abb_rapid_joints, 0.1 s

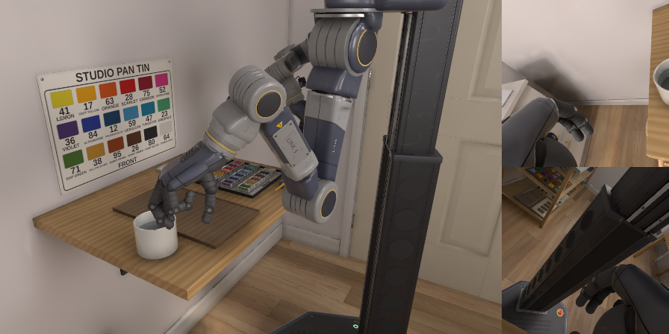R joints 54 69 -116 134 93 -76 -76, 130 -118 134, 0 0 -100, -92 40 0, 29, tips 15 25 125, 24 69 126, 6 69 125, -10 40 66, -21 39 60. L joints 53 16 7 123 23 -108 -29, 321 442 182, 0 0 -100, -95 -31 0, 44, tips 15 -17 124, 24 -76 125, 7 -77 126, -10 -40 66, -21 -39 59. Torso joints 673. Base. Camera 117 965 495, 17 -91 -37, -98 -18 0
T_ROB_R: MoveAbsJ [53.9,69.4,-116.1,134.1,92.9,-76.2,-76.1], vmax, fine, tool0;
T_ROB_R: g_MoveTo 29.3;
T_ROB_R: Set_thumb [15.1,24.8,124.5];
T_ROB_R: Set_index [24.0,69.1,125.6];
T_ROB_R: Set_middle [5.8,69.0,125.4];
T_ROB_R: Set_ring [-9.7,40.2,65.8];
T_ROB_R: Set_little [-21.4,39.1,59.5];
T_ROB_L: MoveAbsJ [52.7,16.3,7.0,123.0,23.1,-108.5,-28.6], vmax, fine, tool0;
T_ROB_L: g_MoveTo 44.3;
T_ROB_L: Set_thumb [15.2,-17.0,124.5];
T_ROB_L: Set_index [24.2,-75.8,125.1];
T_ROB_L: Set_middle [6.6,-76.8,125.5];
T_ROB_L: Set_ring [-9.7,-40.0,65.7];
T_ROB_L: Set_little [-21.1,-39.0,59.4];
Set_torso [673.0];
Set_base [0.0,0.0,0.0];

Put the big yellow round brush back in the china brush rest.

T_ROB_R: MoveAbsJ [52.9,69.2,-115.3,135.1,93.1,-76.4,-74.1], vmax, fine, tool0;
T_ROB_R: g_MoveTo 29.0;
T_ROB_R: Set_thumb [15.2,24.9,124.5];
T_ROB_R: Set_middle [5.8,69.1,125.4];
T_ROB_R: Set_ring [-9.7,40.1,65.8];
T_ROB_R: Set_little [-21.3,39.0,59.1];
T_ROB_L: g_MoveTo 43.9;
T_ROB_L: Set_thumb [15.6,-16.4,124.5];
T_ROB_L: Set_index [24.2,-75.6,125.2];
T_ROB_L: Set_middle [6.6,-76.7,125.6];
T_ROB_L: Set_ring [-9.8,-39.9,65.3];
T_ROB_L: Set_little [-20.8,-38.9,59.5];
Set_base [-0.1,0.1,0.0];
